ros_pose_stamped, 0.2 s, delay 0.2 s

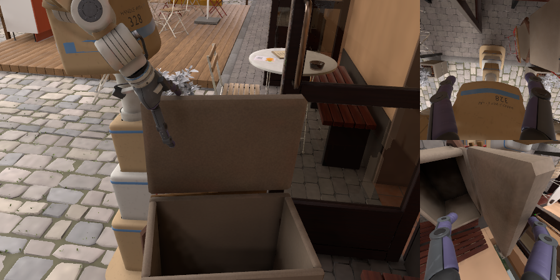R 169 -464 1144, 30 48 -83, -9 88 47, 126, tips 0 -70 146, 0 79 142. L 146 7 1484, 8 4 -100, 10 -99 -3, 126, tips 0 75 146, 0 -74 147. Camera 370 -1185 1512, -13 86 -50, 99 17 2
right_pose: {position: {x: 0.1689, y: -0.4643, z: 1.1443}, orientation: {x: -0.005, y: 0.955, z: 0.249, w: 0.159}}
right_gripper: {position: 0.1261}
right_thumb: {thumb_x: 0.0000, thumb_y: -0.0696, thumb_z: 0.1459}
right_index: {index_x: 0.0000, index_y: 0.0793, index_z: 0.1423}
left_pose: {position: {x: 0.1463, y: 0.0067, z: 1.4838}, orientation: {x: -0.998, y: -0.052, z: -0.039, w: 0.016}}
left_gripper: {position: 0.1261}
left_thumb: {thumb_x: 0.0000, thumb_y: 0.0746, thumb_z: 0.1460}
left_index: {index_x: 0.0000, index_y: -0.0740, index_z: 0.1466}

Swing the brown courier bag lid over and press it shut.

right_pose: {position: {x: 0.2067, y: -0.4764, z: 1.1896}, orientation: {x: 0.095, y: 0.945, z: 0.283, w: 0.131}}
right_gripper: {position: 0.1146}
right_thumb: {thumb_x: 0.0000, thumb_y: -0.0671, thumb_z: 0.1460}
right_index: {index_x: 0.0000, index_y: 0.0632, index_z: 0.1466}
left_pose: {position: {x: 0.1475, y: 0.0066, z: 1.4838}, orientation: {x: -0.998, y: -0.053, z: -0.040, w: 0.017}}
